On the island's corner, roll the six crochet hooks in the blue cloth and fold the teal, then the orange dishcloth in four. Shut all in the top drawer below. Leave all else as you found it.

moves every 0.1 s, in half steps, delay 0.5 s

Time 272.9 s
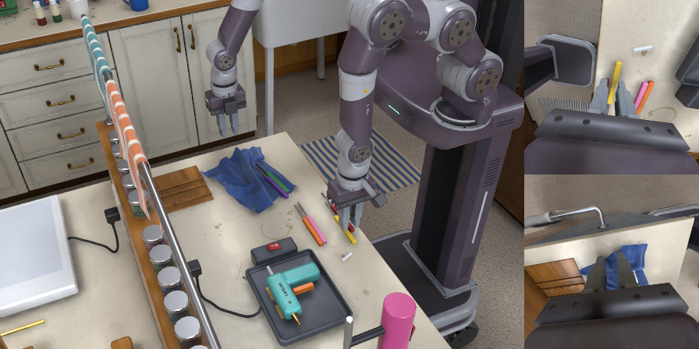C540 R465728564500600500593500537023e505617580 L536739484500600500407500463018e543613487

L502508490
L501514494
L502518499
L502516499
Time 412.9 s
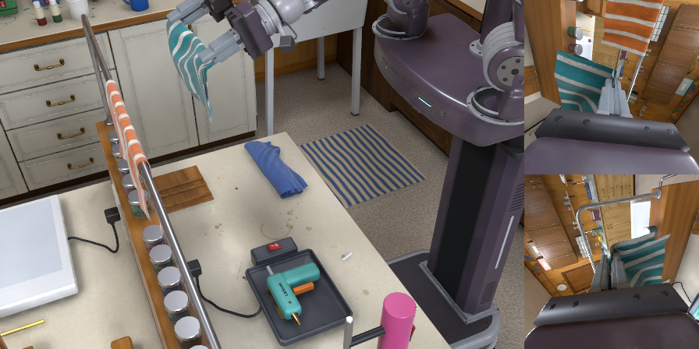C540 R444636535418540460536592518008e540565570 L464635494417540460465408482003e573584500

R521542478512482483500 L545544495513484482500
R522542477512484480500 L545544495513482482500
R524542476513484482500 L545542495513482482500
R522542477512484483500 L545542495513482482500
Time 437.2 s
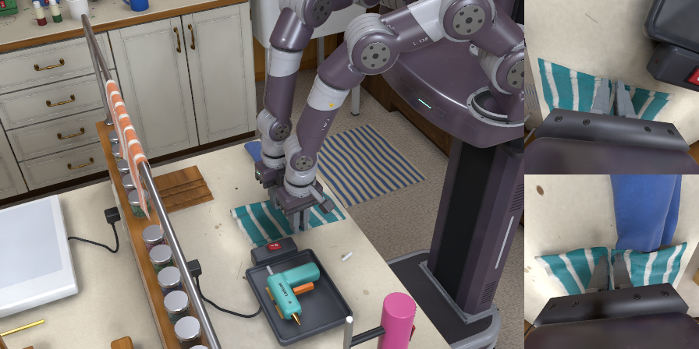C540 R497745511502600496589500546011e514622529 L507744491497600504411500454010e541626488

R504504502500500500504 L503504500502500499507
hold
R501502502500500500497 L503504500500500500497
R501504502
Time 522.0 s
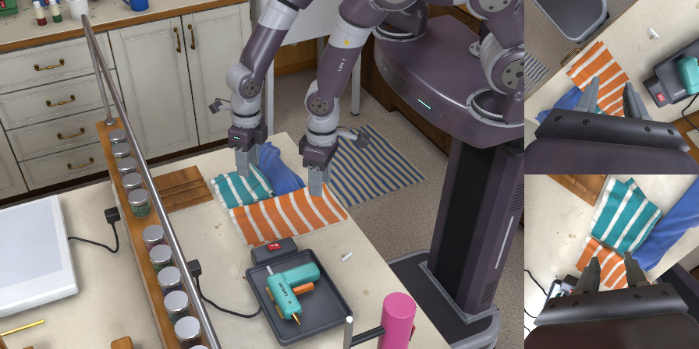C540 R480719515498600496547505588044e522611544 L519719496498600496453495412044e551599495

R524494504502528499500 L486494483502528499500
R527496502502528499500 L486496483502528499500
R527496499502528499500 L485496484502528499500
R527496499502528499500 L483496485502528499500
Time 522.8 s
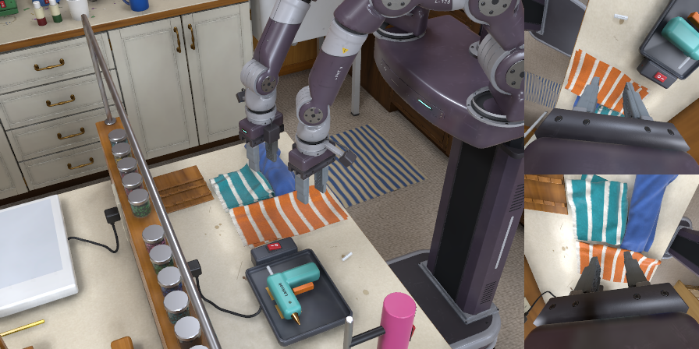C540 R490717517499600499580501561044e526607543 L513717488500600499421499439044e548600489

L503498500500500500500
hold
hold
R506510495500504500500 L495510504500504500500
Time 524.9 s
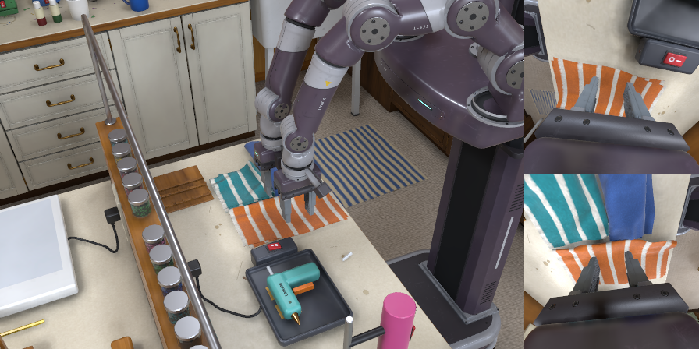C540 R498734511503600494593499537047e525619538 L506734490500600502407501462047e540616489

R501512502 L500512500
R501510502 L502512499
R503510500 L503510500
R503508500 L503508500
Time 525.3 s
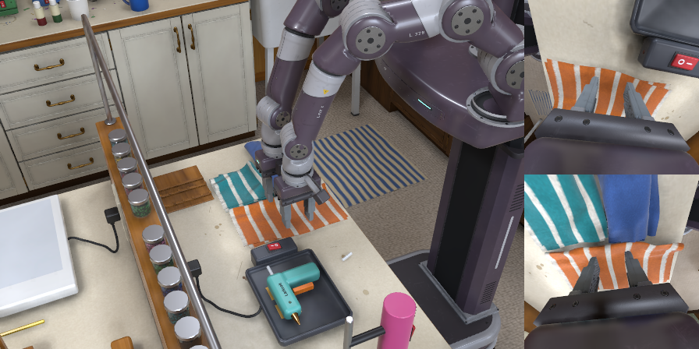C540 R498738510503600494593499537047e524622537 L506738490500600502407500462047e539619489

R503508500 L501508502
R501506502 L501506502
R501502502500500500497
hold
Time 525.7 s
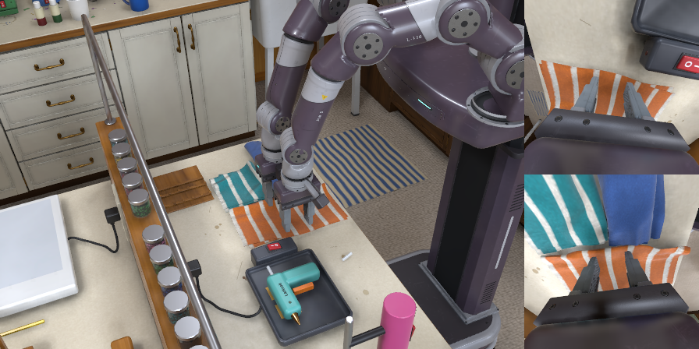C540 R498741510503600494593500537047e524625537 L506742490500600502407501462047e538622489

hold
hold
hold
R502500499 L502500499
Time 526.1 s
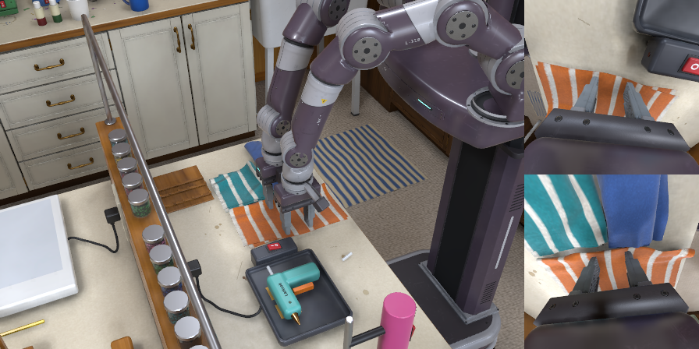C540 R498743511503600494593500537047e523626537 L506743490500600502407500462047e538624489

R502502499500500500503 L502502499
R503504500 L503504500
R501504502 L501504502
R501502502498500501497 L501504502
R502502499 L501502502501500502497
R502504499500500500500 L501502502
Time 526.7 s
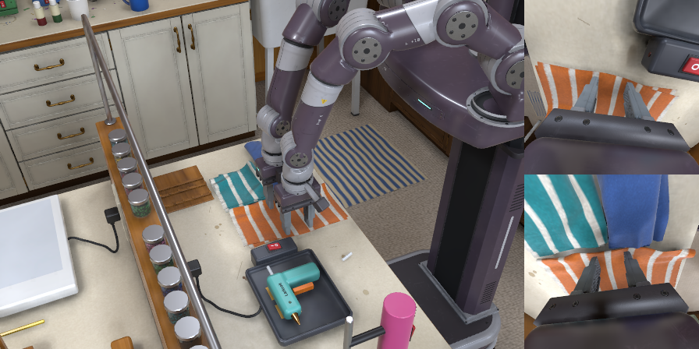C540 R498744510503600494593500537044e523627536 L506743490499600502407500462047e538624489

L503504500
hold
hold
R501502502500500500497
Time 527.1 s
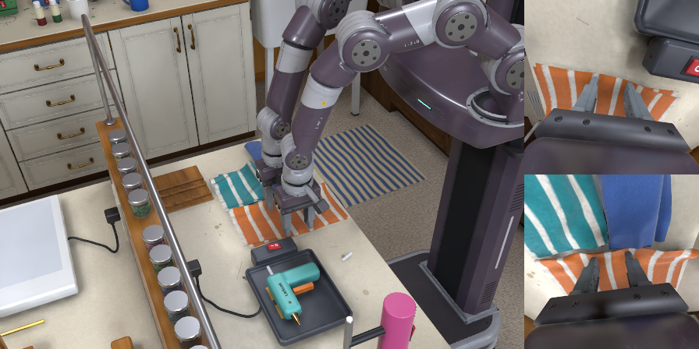C540 R498744510503600494593500537044e523627536 L506744490499600502407500462047e537625489

R501504502 L503504500499500498503
hold
hold
R503504500500500500495 L503502500500502500497
hold
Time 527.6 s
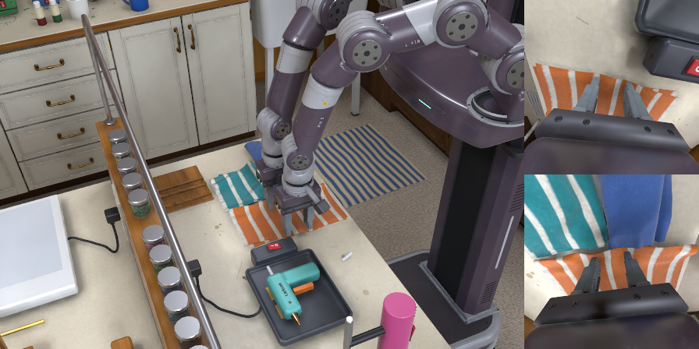C540 R498745510503600494593500537044e523628536 L506745490499600503407500462044e537625489

L502504499
L503504500500500500509
R503502500498500501494
hold
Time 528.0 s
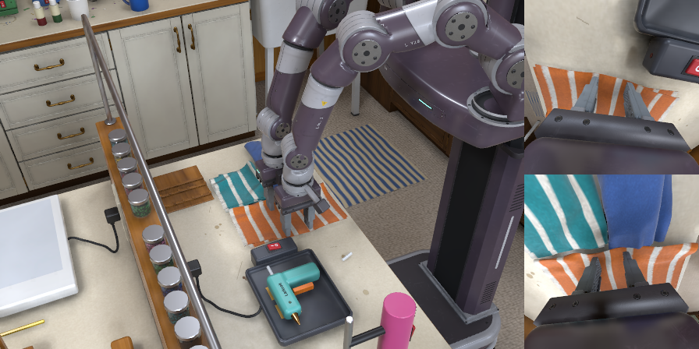C540 R498745510503600494593500537036e523628536 L506745490499600502407500462047e537625489

R501504502
hold
R501504502500500500496
hold
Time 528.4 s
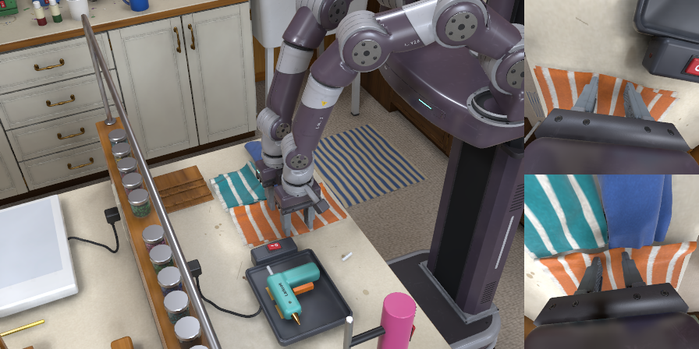C540 R498745510503600494593500537030e523628536 L506745490499600502407499463046e537625489

hold
hold
R501502502500500500494
hold
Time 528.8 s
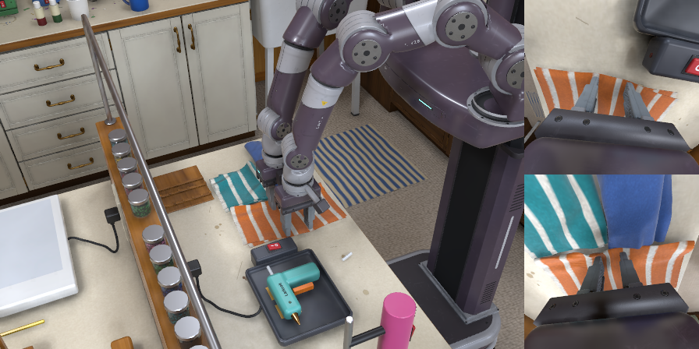C540 R498745510502600494593500537027e523628536 L506745490499600502407499463046e537625489

R501504502
hold
R501504502498500501495 L503502500502500499494
L502504499
L502504499
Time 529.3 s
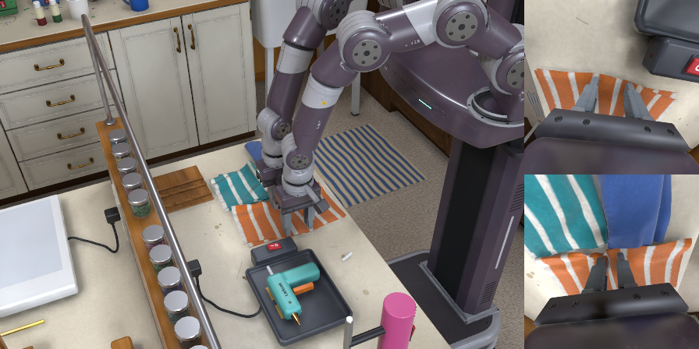C540 R498745510503600494593500537021e523628536 L506745490499600502407500463046e537625489

hold
R501504502500500500496 L503504500500500500496
hold
hold
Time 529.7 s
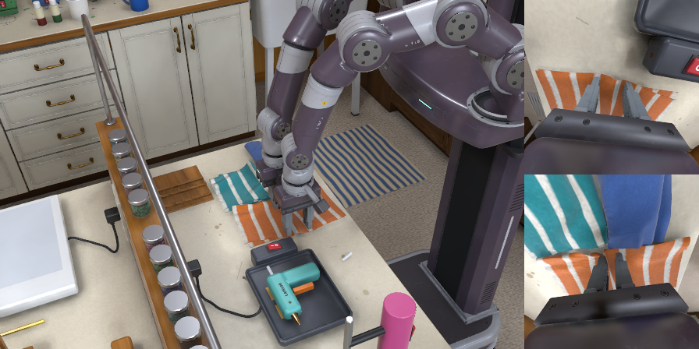C540 R498745510502600494593500537017e523628536 L506745490499600503407500463040e537625489

hold
R501504502500500500496 L503504500500500500495
hold
hold
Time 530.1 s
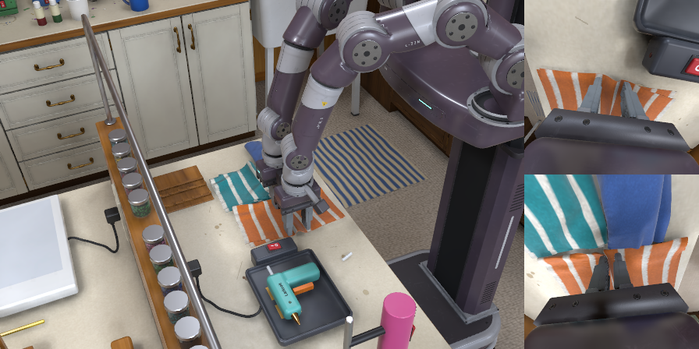C540 R498745510502600494593500537013e523628536 L506745490499600503407500463036e537625489

R501502502
R501504502500500500497 L503504500499500498495
R501504502500500500497
hold
hold
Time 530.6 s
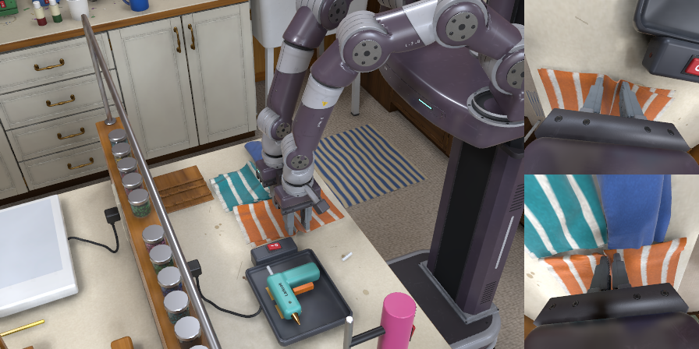C540 R498745510503600494593500537010e523628536 L506745490498600503407500463031e537625489

L504504499500500500494
hold
hold
hold
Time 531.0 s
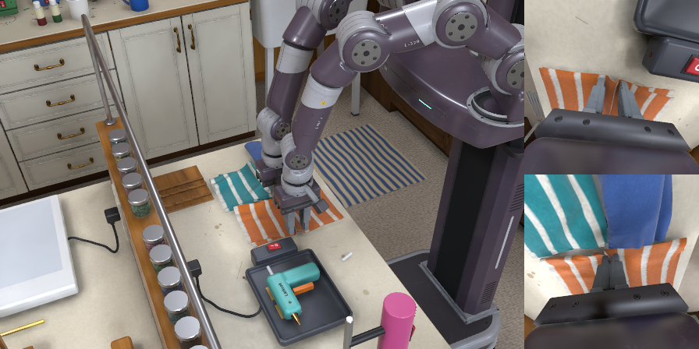C540 R498745510503600494593500537005e523628536 L506745490499600502407500462027e537625489

hold
hold
hold
hold
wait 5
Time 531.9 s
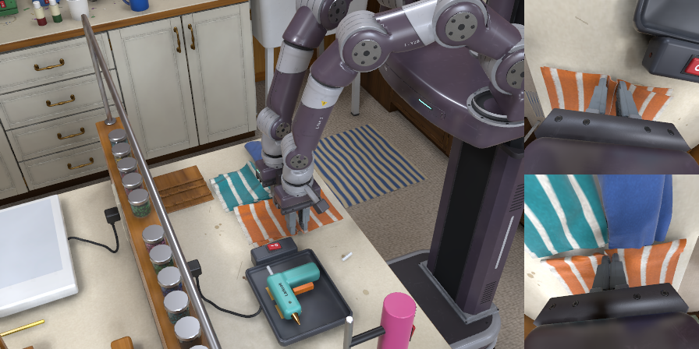C540 R498745510502600494593500537005e523628536 L506745490499600502407500462021e537625489

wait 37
L503506500502500499496
hold
L504504499500500500500
hold
L504504499500500500495
hold
hold
hold
L503504500499500498497
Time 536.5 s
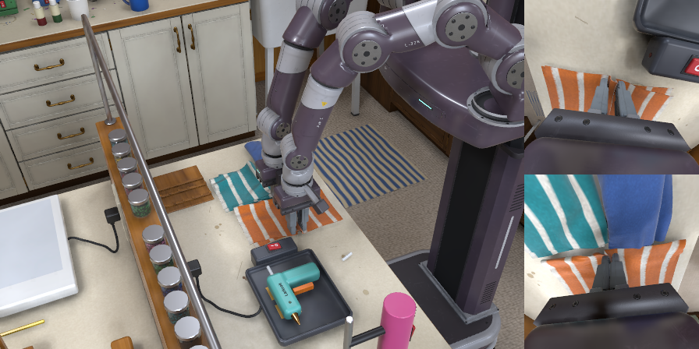C540 R498745510502600494593500537005e523628536 L506745490499600503407500462017e537625489

L503504500499500498505
hold
hold
L503504500500500500492
hold
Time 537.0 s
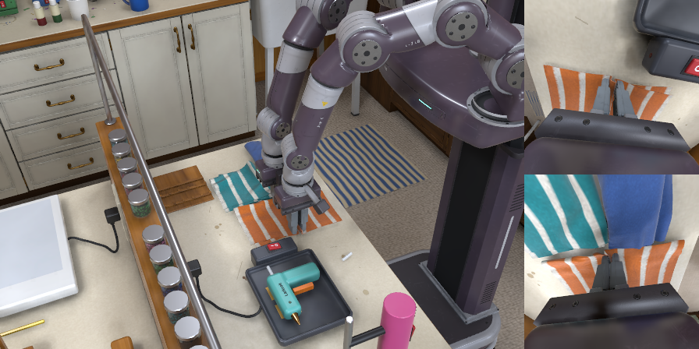C540 R498745510502600494593500537005e523628536 L506745490498600503407500462011e537625489

L504504499500500500495
L504504499500502500495
L503504500502502499495
hold
